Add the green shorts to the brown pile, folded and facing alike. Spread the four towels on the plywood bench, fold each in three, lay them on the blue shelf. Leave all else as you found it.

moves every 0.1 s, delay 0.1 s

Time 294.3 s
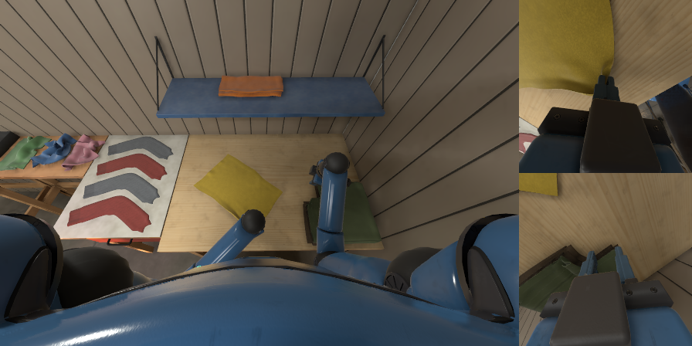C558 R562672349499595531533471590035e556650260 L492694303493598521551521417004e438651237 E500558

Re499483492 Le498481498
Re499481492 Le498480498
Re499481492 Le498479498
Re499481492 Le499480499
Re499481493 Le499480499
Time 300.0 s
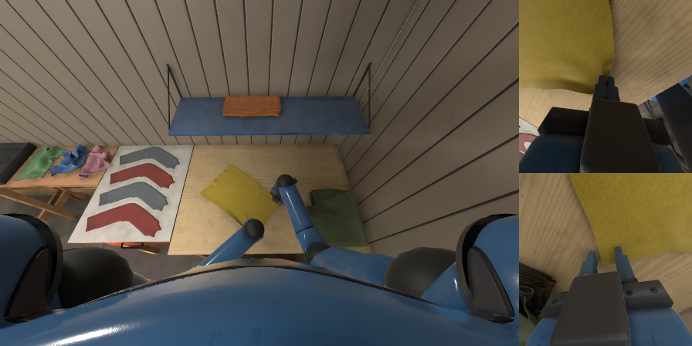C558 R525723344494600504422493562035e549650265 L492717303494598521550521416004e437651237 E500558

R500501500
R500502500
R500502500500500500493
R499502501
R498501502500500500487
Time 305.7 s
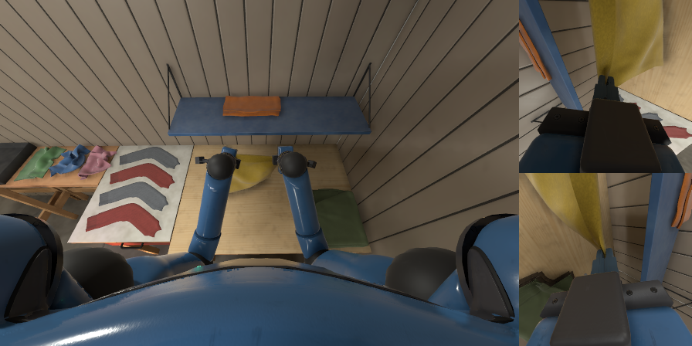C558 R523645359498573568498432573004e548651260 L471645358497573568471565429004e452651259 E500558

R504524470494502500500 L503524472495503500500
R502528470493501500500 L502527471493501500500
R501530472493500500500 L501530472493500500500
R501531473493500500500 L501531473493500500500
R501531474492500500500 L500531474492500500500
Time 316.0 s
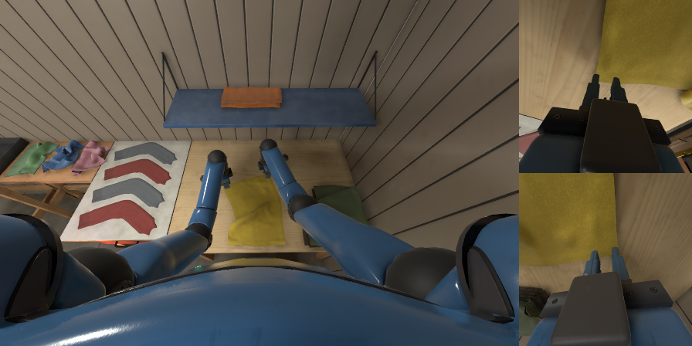C558 R510701375500600501468499595024e536633299 L456701359500600500535500406024e449646279 E500558

R500500500e500513500 L500500500e500512502
R500501500e500509500 Le500508502
Re500505500
hold
hold
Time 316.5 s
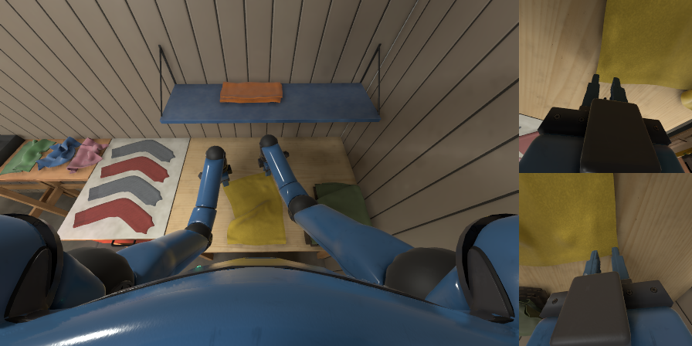C558 R510697375500600500468500595024e536633299 L456697359500600500535500406024e449646279 E500558

hold
R500504500501500500500 L501504500
R500508500502500500500 L501509500502500500500
R500512499503500500500 L500513500503500500500
R500514499504499501500 L500514499504500500500
R500513500503499501500 L500512499504499500500
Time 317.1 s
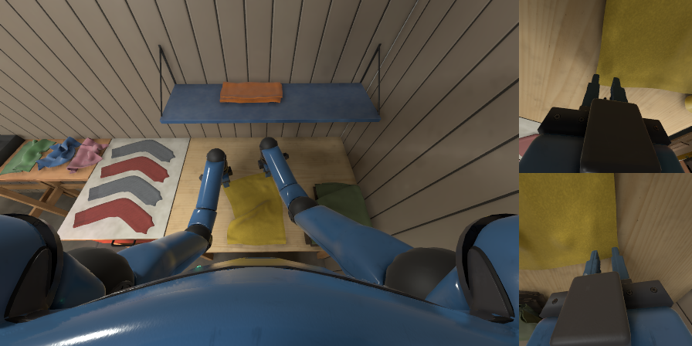C558 R510701374500600504468496595024e536635297 L456701359500600503535503406024e449647277 E500558

R500509500502500500500 L500510499
R500504500 L500505500501500500500
R500502499501500500500
R500500500
hold
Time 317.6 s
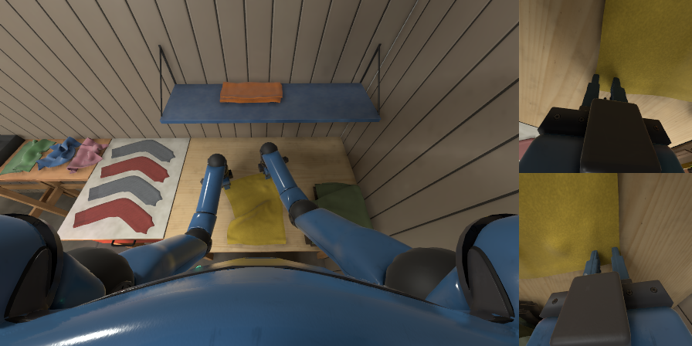C558 R510705374500600507468493594024e537635296 L456705359500600506536506407024e449647275 E500558

hold
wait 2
R500501500 L500501500
hold
hold
R502501501500501500500 L502501503500502500500
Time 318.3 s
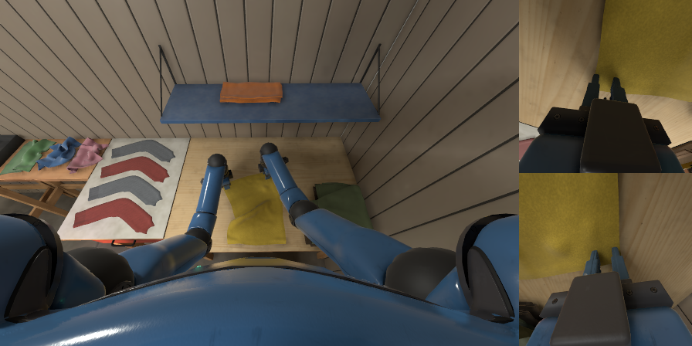C558 R510705375500600507468493594024e537635296 L456705359500600506536506407024e449647276 E500558

R505501502500504500500 L506501509500504500500
R508501502500506500500 L508500513501505500500
R510502502500506500500 L509501513500506500500
R510502502500506500500 L509501513500506500500
R509501502500506500500 L509501513500506500500
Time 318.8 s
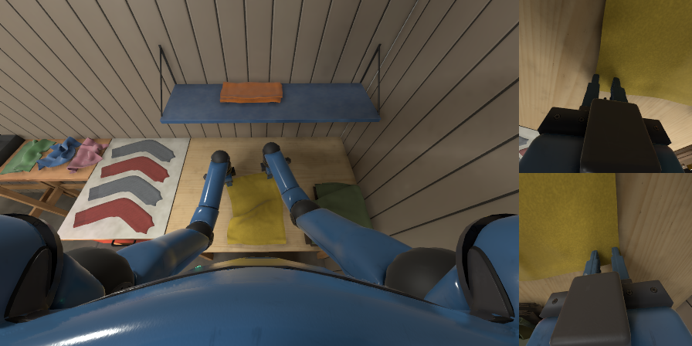C558 R514705376500600507477493597024e538635296 L460705365501600506526506404024e451645282 E500558

R509502502500505500500 L508500513501506500500
R509502502500505500500 L508501513501506500500
R510502502500506500500 L509501513500506500500
R510502503500506500500 L509500514500506499500
R509502503500506499500 L509501514500506499500
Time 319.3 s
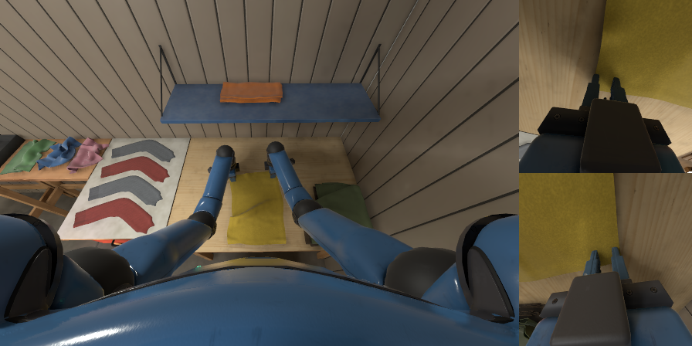C558 R519705377501600507487493599024e540635297 L465705372502600506515506401024e453641290 E500558

R509502502500506499500 L508501514500507500500
R510502502500506500500 L508500513501506500500
R510502502500506500500 L509500513501506500500
R507502501500504500500 L507501510500505500500
R504502501 L503501505
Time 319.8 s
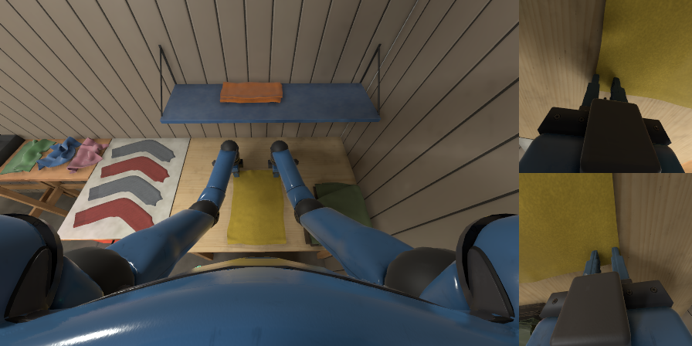C558 R523705378502600507498493600024e541635298 L469705379502600506503506400024e455636297 E500558

hold
hold
hold
R500499500 L500498501
R500493500e500491500 L500492501e500492499
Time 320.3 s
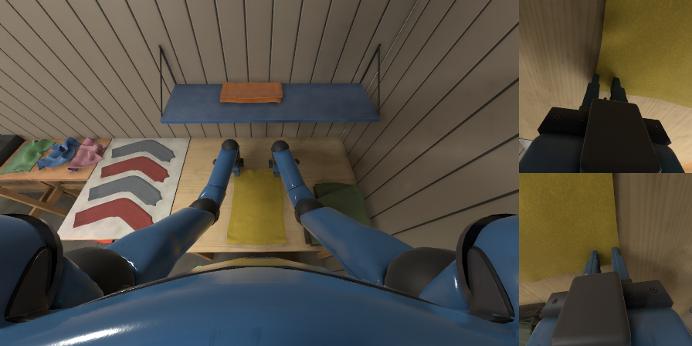C558 R523705378502600507498493600024e542635298 L469705379502600506503506400024e455636298 E500558

R500486500e500483500 L500485500e500483499
R500482500e500480500 L500482500e500480500
R500485499e500485500 L500486499e500485500
L500493499
hold
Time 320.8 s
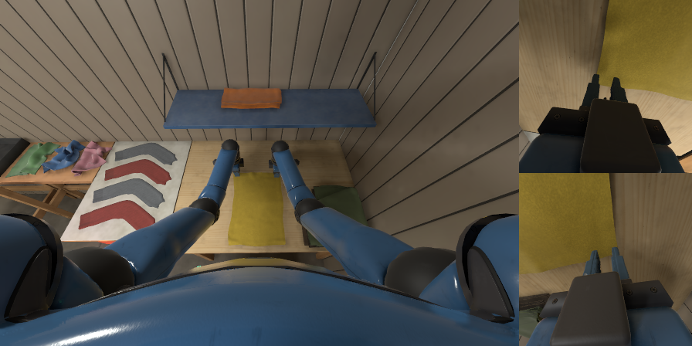C558 R523706378502600507498493600024e542635298 L469705379502600506503506400024e455636298 E500558

L500500501
hold
hold
R500495490500501500503 L500496489501501501503
R500492480500501501506 L500493478501501501506
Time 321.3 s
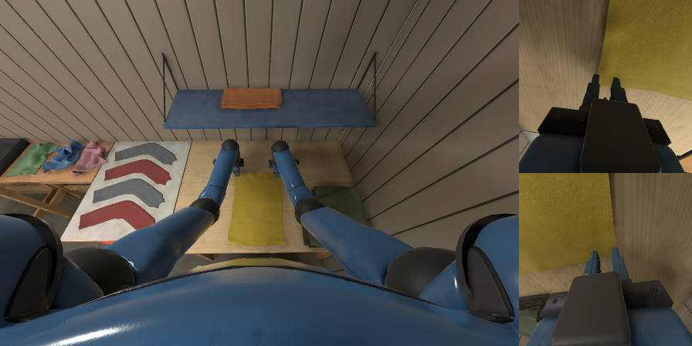C558 R523705376502600507499493600024e542636295 L469704377502600506503506400024e455637295 E500558

R501491469500501501500 L501492466501501501500
R501491460500501501507 L501492458501502502508
R500493455 L501494454
R500495454 L500495453
R500497453 L500497453
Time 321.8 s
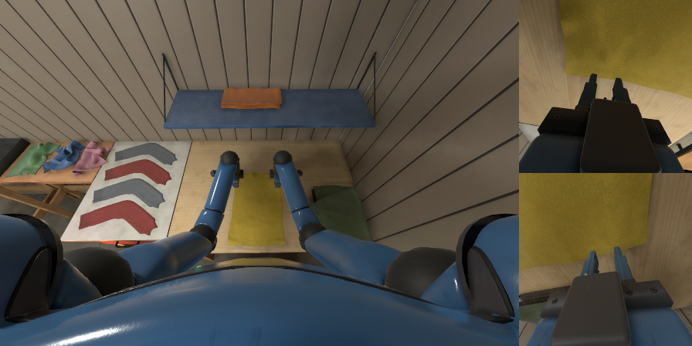C558 R524700353500600507500493600031e546647275 L469700353500600508500508400032e452648273 E500558

R500498453 L500498453
R500499453 L500498453
R500499453500500500503 L500499453499500500503
R500500453 L500500453
R500501453 L500501453
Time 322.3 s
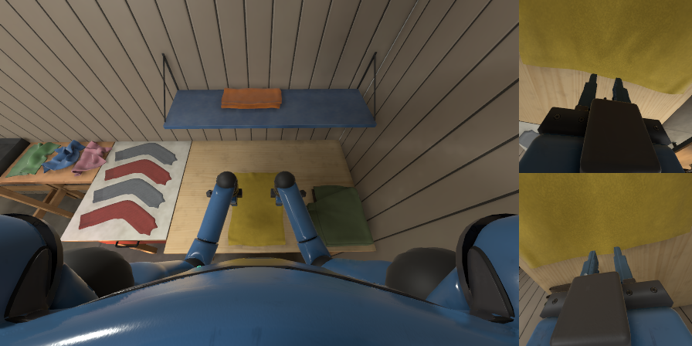C558 R524700330500600508500492600031e552652251 L469700330500600508500508400034e448652249 E500558

R500501453 L500501454
R500502454 L500502454
R500503454 L500503454
R500504454 L500504454
R500507454 L500507454
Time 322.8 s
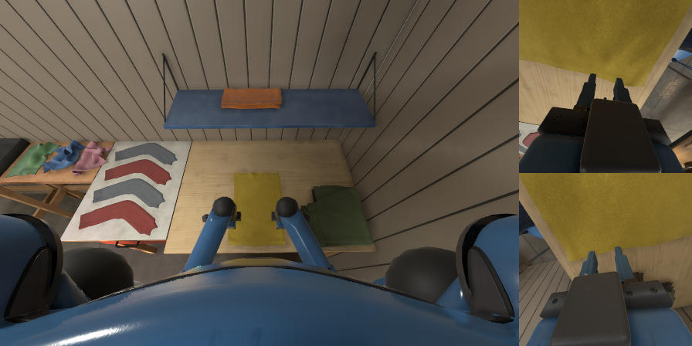C558 R524701304501600508500492600034e563651230 L470701304500600508500508400035e438650226 E500558

R500509457499500501500 L500509457
R500512468 L500512468
R500514481 L500514480
R500510492 L500510492
L500503499
